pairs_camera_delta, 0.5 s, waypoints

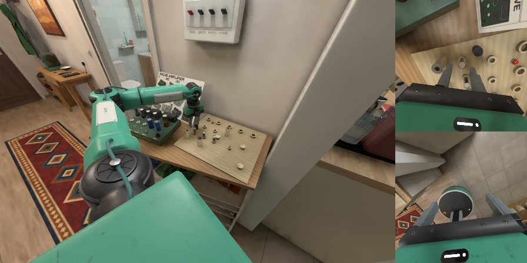R 507 194 259, 0 77 64, 62 50 -60, 110. L -22 -46 798, 1 76 65, 84 -36 42, 40. Base. Head 52 40. Camera 566, 0 -76 -64

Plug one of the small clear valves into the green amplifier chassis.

R: position x=+0 y=+0 z=+0 | L: position x=+0 y=+37 z=+30
